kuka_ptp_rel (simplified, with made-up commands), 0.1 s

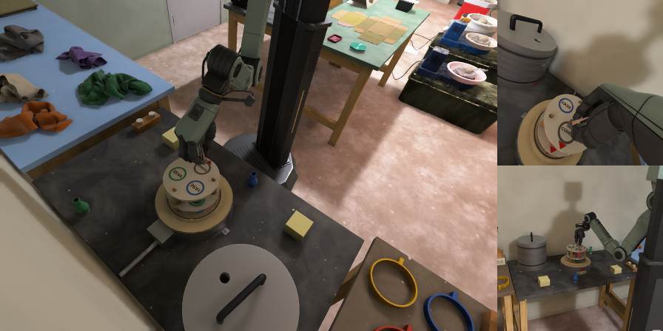R joints -44 21 108 -15 -95 19, 522 387 249, -1 0 -100, 94 34 -1, 12, tips 20 41 148, 30 72 149, 7 71 149, -14 52 68. Torso joints 668. Base. Camera 696 855 816, -38 -51 -78, -85 52 8

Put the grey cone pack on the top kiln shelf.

PTP_REL {A1 -0.03, A2 -0.05, A3 -0.07, A4 -0.01, A5 0.11, A6 0.05}
GRIP(0.0)
